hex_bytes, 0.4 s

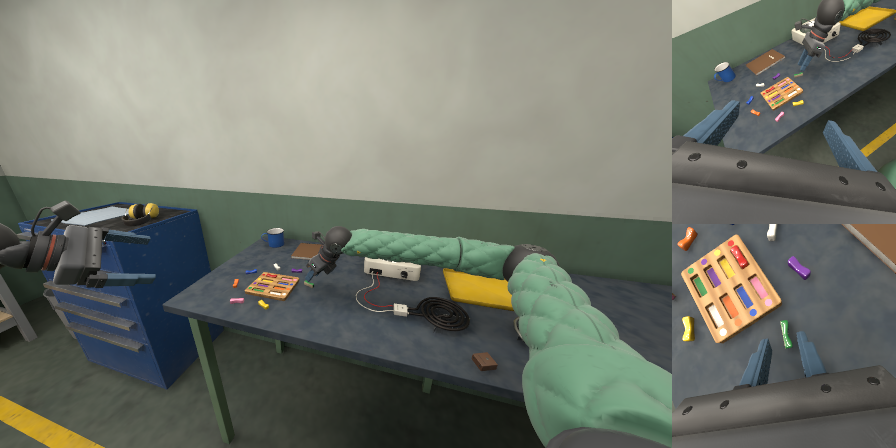R -84 460 709, -45 83 33, 59 0 81, 34. L -424 243 441, 58 46 68, 55 40 -73, 110. Camera 1366, 0 34 94, 100 0 0

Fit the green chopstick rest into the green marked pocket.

7F380185C800800800B0D8028027FC800800800000
